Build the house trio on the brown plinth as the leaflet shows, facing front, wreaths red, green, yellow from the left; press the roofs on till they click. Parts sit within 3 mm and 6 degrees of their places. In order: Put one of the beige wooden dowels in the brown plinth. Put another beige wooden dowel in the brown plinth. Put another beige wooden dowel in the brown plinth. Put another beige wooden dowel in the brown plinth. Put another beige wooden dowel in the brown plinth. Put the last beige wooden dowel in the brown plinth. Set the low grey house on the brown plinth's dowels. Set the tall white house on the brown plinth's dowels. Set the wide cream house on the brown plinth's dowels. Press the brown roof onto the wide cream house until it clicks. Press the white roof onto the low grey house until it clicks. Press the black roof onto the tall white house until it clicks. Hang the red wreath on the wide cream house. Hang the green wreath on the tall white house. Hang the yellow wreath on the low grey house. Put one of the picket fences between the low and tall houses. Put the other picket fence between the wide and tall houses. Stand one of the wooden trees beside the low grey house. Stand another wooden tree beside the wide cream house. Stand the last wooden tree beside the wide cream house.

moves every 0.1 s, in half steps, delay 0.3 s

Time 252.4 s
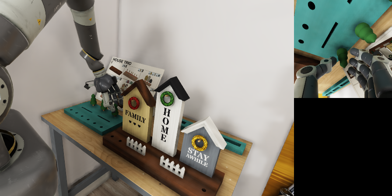C522 R471601467536593509508487599033t500471676i530527678m500527678r470527678e453471387

Rt500504500i500495500m500496500r500495500
Rt500504500i500495500m500496500r500495500
Rt500504500i500495500m500496500r500495500
Rt500504500i500495500m500496500r500495500
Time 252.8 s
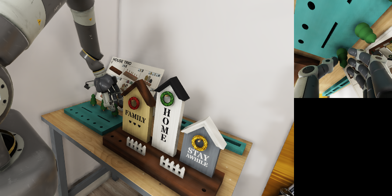C522 R471601468536593509508487599023t500476675i530520678m500522678r470520678e453471387

Rt500499500i500495500m500501500r500495500
Rt500502499i500500499m500499499r500500499
Rt500505498i500499499m500497499r500499499
Rt500509497i500498499m500495499r500498499
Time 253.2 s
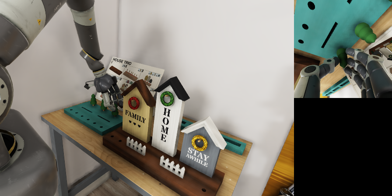C522 R471601467536593509508487599019t500478676i530514678m500521678r470515678e453471387

Ri500497499m500495499
Rm500493498
Rt500506498i500498499m500492497r500498499
Rm500491497
